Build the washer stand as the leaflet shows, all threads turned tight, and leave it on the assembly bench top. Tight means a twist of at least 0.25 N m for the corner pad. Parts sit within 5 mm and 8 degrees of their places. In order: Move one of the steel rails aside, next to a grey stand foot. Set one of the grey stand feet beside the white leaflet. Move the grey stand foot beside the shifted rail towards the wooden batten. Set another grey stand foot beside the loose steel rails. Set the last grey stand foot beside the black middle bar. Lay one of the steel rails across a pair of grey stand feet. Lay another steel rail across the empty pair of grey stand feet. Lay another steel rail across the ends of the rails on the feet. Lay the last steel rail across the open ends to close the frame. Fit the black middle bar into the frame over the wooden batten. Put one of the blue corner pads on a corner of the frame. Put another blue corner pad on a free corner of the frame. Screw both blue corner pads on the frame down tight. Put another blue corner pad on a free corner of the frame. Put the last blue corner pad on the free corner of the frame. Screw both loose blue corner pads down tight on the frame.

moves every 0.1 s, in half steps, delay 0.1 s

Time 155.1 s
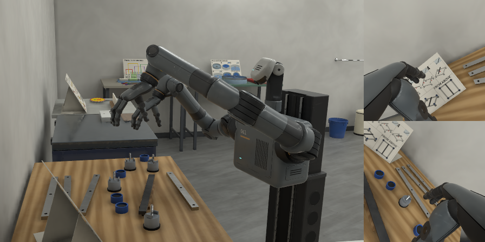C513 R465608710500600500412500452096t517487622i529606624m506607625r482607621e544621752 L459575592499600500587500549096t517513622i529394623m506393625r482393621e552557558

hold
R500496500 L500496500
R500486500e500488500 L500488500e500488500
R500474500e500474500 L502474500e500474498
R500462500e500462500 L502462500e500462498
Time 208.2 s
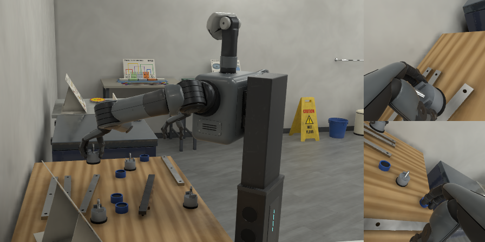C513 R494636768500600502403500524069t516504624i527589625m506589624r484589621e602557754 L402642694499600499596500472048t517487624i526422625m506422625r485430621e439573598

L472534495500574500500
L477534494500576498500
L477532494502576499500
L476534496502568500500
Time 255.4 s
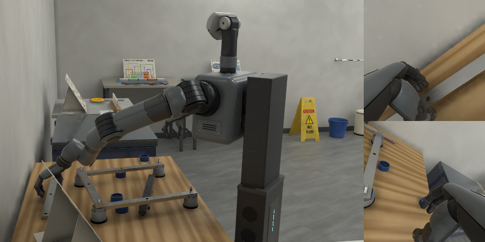C513 R493635769500600502403500524044t517517623i526577624m506577624r485577621e605574750 L366670655498600506598501521043t517483624i526423624m506423624r485423621e442583592

Lt500498500i500501500m500500501
Lt500490498i500505499m500502500
Lt501482496i499510498m500505499r500504500
Lt502474493i499515497m500508498r500504500
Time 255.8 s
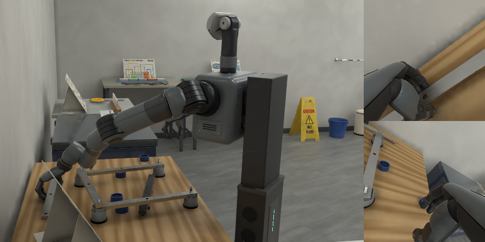C513 R493635769500600502403500524044t517517623i526577624m506577624r485577621e605574750 L366672655498600506598501521033t517476623i526428624m506425624r485427621e443585593

Lt503475492i499515497m500509498r500504500
Lt503475491i499517496m500508498r500506498
Lt503474490i499518495m500509498
hold
Lt503473490r500504499
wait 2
L500478500e494480490
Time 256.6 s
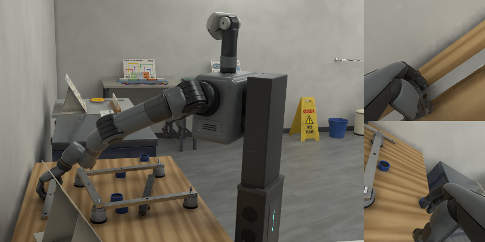C513 R493635769500600502403500524044t517517623i526577624m506577624r485577621e605574750 L366672655498600506598501521024t517471623i526431624m506430624r485430621e443585593

L504450501e489466479
L515418506e486452464
L531402508500504500500e489448452
L543410511500516500500e492446451
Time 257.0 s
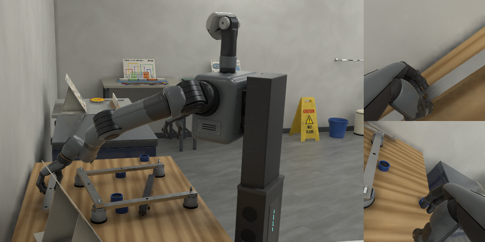C513 R493636769500600502403500524044t517517623i526577624m506577624r485577621e605574750 L368663655498600506598501521024t517471623i526431624m506430624r485430621e441579588

L550432513500532500500
L552456513500542500500
L554468513500548498500
L560480515500552498500
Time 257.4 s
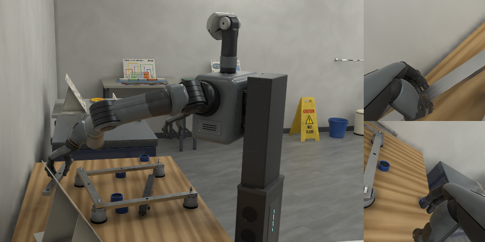C513 R493635769500600502403500524044t517517623i526577624m506577624r485577621e605574750 L379648658499600507600501497024t517471623i526431624m506430624r485430621e441568575

L566484516500552500500
L572490518500552500500
L576494519500550498500
L576496517500550498500e508482477
